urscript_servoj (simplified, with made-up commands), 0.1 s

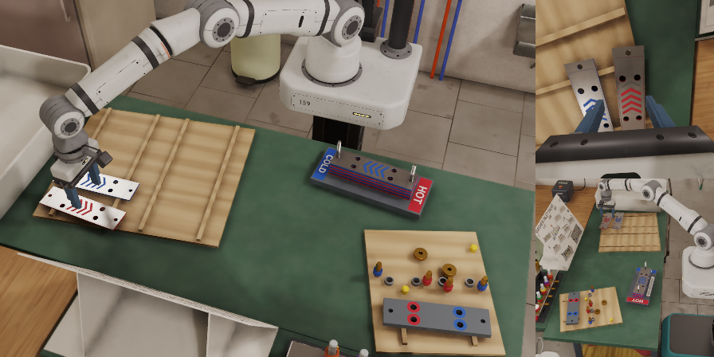R joints 34 63 44 0 72 -119, 674 -408 71, 0 0 -100, 100 -8 0, 66. Torso joints 536. Base. Camera 1456 284 1156, -64 -22 -74, -32 95 0
servoj([0.5871, 1.1055, 0.7762, 0.0024, 1.2643, -2.0739])
rq_move(102)
set_torso([0.536])
set_base([0.000, 0.000, 0.0000])

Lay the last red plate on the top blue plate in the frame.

servoj([0.6008, 1.2087, 0.6116, 0.0039, 1.3149, -2.0877])
